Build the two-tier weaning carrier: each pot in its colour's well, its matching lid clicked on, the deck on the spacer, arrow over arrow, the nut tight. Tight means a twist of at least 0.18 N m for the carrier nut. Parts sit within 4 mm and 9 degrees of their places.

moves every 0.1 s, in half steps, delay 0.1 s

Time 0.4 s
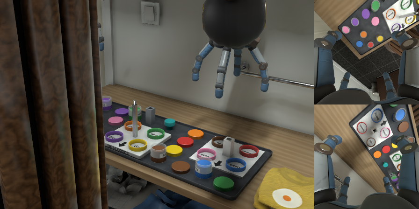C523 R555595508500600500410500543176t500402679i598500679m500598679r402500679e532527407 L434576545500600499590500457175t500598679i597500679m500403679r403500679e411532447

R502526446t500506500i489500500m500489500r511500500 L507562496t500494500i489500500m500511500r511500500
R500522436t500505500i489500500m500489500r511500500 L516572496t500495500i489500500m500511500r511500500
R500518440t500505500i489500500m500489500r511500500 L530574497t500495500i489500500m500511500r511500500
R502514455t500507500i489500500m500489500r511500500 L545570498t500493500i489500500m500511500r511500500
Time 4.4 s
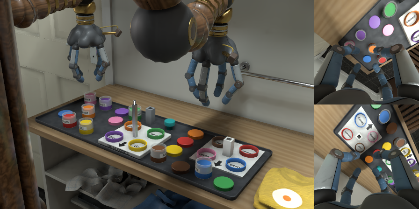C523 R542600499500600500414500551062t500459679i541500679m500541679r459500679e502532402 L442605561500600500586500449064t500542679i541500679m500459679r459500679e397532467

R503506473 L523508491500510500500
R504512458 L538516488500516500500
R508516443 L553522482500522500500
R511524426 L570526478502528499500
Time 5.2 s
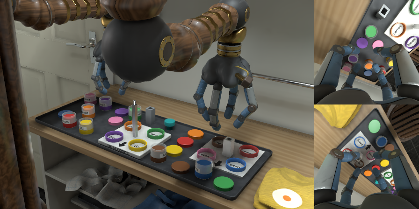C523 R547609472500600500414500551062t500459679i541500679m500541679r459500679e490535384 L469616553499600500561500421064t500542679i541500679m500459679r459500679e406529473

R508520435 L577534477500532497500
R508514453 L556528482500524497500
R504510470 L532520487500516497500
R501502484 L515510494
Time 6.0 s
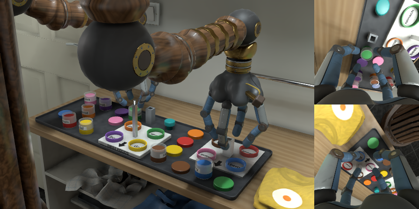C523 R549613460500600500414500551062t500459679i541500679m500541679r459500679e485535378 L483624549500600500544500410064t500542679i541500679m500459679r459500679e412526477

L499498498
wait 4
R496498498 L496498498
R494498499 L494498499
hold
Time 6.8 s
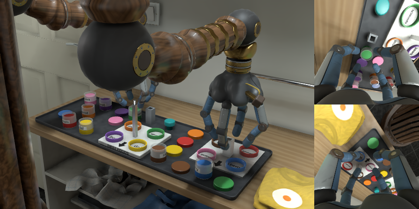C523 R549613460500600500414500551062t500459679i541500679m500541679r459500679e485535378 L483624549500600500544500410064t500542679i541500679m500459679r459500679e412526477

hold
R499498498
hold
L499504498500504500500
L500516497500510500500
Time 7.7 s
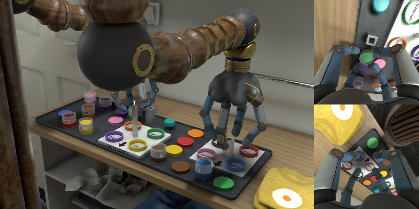C523 R549613460500600500414500551062t500459679i541500679m500541679r459500679e485535378 L483631549499600500539500408064t500542679i541500679m500459679r459500679e414525479

L497510500
hold
L498498497
hold
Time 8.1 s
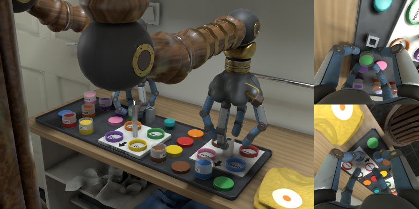C523 R549613460500600500414500551062t500459679i541500679m500541679r459500679e485535378 L483632549500600500539500408064t500542679i541500679m500459679r459500679e415524480

hold
Lt500495500i495500500m500505500r505500500
Lt500489500i489500500m500511500r511500500
Lt500489500i488500500m500512500r512500500
Lt500499500i497500499m500503499r503500499
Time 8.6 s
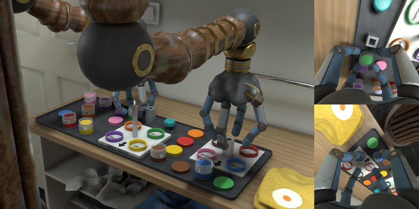C523 R549613460500600500414500551062t500459679i541500679m500541679r459500679e485535378 L483632549500600500539500408050t500534679i535500679m500465679r465500679e415525480

Lt500494498i490500496m500510496r510500496
Lt500489495i484500492m500516492r516500492
Lt500485493i479500490m500521490r521500490
hold
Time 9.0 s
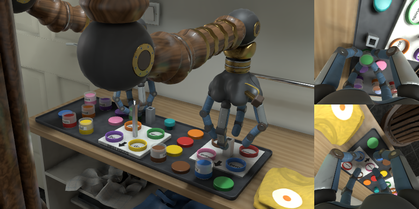C523 R549613460500600500414500551062t500459679i541500679m500541679r459500679e485535378 L483632549500600500539500408040t500530678i529500677m500471677r470500677e415525480

Lt500488494
hold
hold
L499484498
L499468498
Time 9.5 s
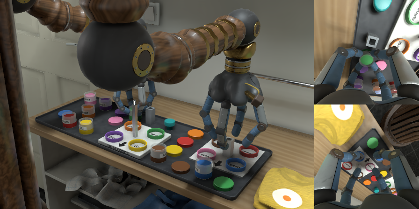C523 R549613460500600500414500551062t500459679i541500679m500541679r459500679e485535378 L483631549500600500539500408039t500530677i529500677m500471677r471500677e414525479

L499448498502496499500
L502432496500490500500
L519422482500484500500
L539424465500478500500
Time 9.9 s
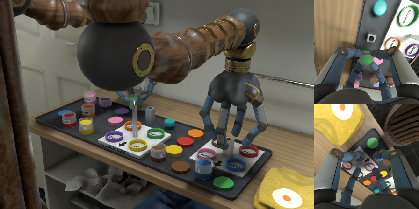C523 R548613460500600500414500551062t500459679i541500679m500541679r459500679e485535378 L485617548501600501546500411039t500530677i529500677m500471677r471500677e411527475

L555442446498476501500
L565462432498476501500
L558474420498478501500
L543476408500478500500
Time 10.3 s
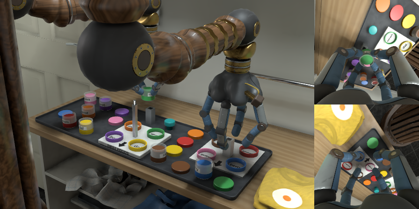C523 R549613460500600500414500551062t500459679i541500679m500541679r459500679e485535378 L498608534500600500561500421039t500530677i529500677m500471677r471500677e415527471

L523480401500476500500
L506492401500476500500
L498528421499478498500
L496560446497478500500
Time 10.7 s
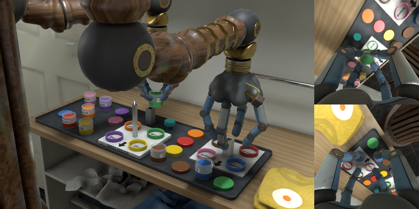C523 R548612460500600500414500551062t500459679i541500679m500541679r459500679e485535378 L501608513500600501575501434039t500530677i529500677m500471677r471500677e410531461

L499562474497482500500
L498546494499490498500
L498522501500496500500
L497506500500498500500
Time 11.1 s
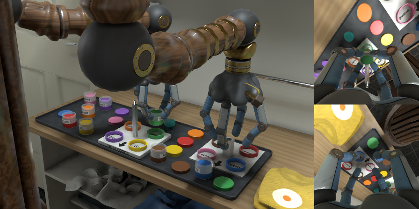C523 R549613460500600500414500551062t500459679i541500679m500541679r459500679e485535378 L501618510499600500581501441039t500530677i529500677m500471677r471500677e411531460

hold
Lr519498491
hold
hold
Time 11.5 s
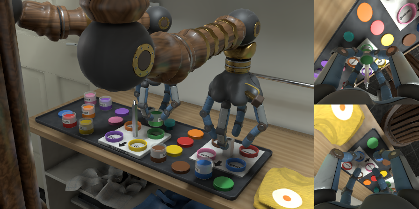C523 R549613460500600500414500551062t500459679i541500679m500541679r459500679e485535378 L501618510500600500581500441039t500530677i529500677m500471677r471500677e411531460

hold
hold
L499512498
L499526498
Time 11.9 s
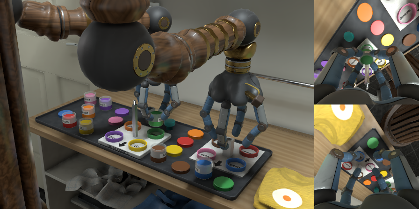C523 R549613460500600500414500551062t500459679i541500679m500541679r459500679e485535378 L501620510500600500581500441039t500530677i529500677m500471677r471500677e411531461

L498530497
L497526500
L497522500
L497516500
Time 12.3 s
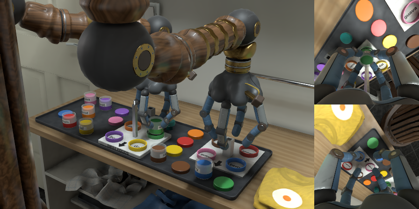C523 R549613460500600500414500551062t500459679i541500679m500541679r459500679e485535378 L501626510499600500581500441039t500530677i529500677m500471677r471500677e413530461

L496512498
L499508498
L499504498
hold
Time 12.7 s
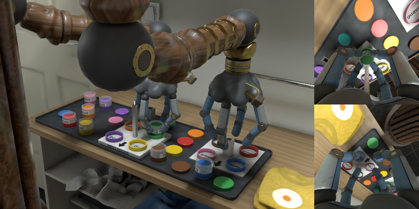C523 R549613460500600500414500551062t500459679i541500679m500541679r459500679e485535378 L501629510499600500581500441039t500529677i529500677m500471677r471500677e413530462

L497500500
hold
Lt500492496i486500493m500514493r515499493
Lt500497499i495500498m500505498r505500498
L497498500t500501500i501500500m500499500r499500500
Lt500501500i501500500m500499500r499500500
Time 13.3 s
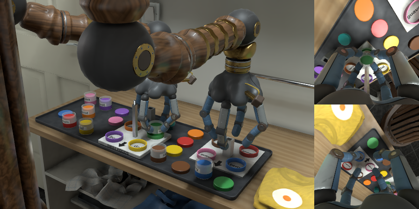C523 R549613460500600500414500551062t500459679i541500679m500541679r459500679e485535378 L501628510500600500581500441042t500531678i531500678m500469678r469500678e413530462

Lt500502500i502500500m500499500r498500500
Lt500502500i502500500m500498500r498500500
Lt500503500i503500500m500497500r497500500
hold
Lt500503500i503500500m500497500r497500500
Lt500503501i503500501m500497501r497500501
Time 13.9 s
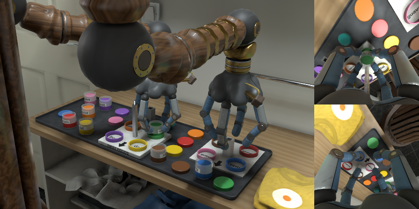C523 R549613460500600500414500551062t500459679i541500679m500541679r459500679e485535378 L501629510500600500581500441050t500535678i535500678m500466678r465500678e413530462

Li503500501m500497501r497500501
hold
Lt500501500
Li501500500m500499500
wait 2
L499484498t500503500i504500500m500496500r496500500
L499468498t500504500
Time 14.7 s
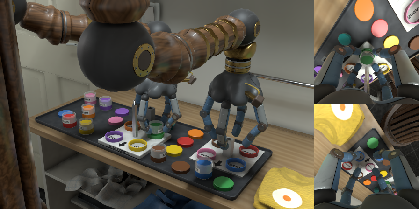C523 R549613460500600500414500551062t500459679i541500679m500541679r459500679e485535378 L501627510500600500581500441057t500538679i538500678m500462679r462500679e413530461

L497450500502504499500
L497432500500512500500
L497414502500520500500
L490404507500524500500
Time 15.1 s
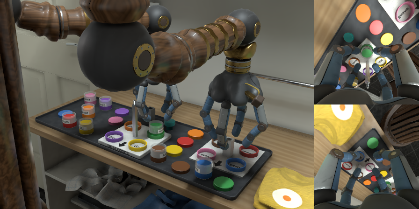C523 R549613460500600500414500551062t500459679i541500679m500541679r459500679e485535378 L501613510501600501575500434063t500541679i541500679m500459679r459500679e410531459

L472416527498526501500
L456438548498528501500
L443478562498528501500
L433514567500528503500
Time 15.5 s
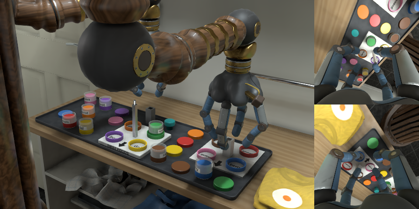C523 R549613460500600500414500551062t500459679i541500679m500541679r459500679e485535378 L491600521501600500558500418063t500541679i541500679m500459679r459500679e406532460

L425534563500528503500
L419542552500528500500
L414544531502528499500
L408542511503526500500
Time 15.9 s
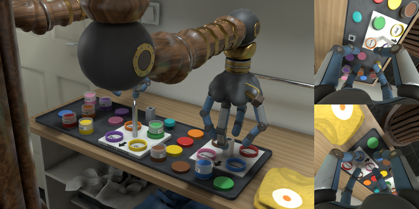C523 R549613460500600500414500551062t500459679i541500679m500541679r459500679e485535378 L475609531501600499541499409063t500541679i541500679m500459679r459500679e400533458

L407542493501526502500
L408542477501528502500
L409540469501528502500
L415538467502526499500
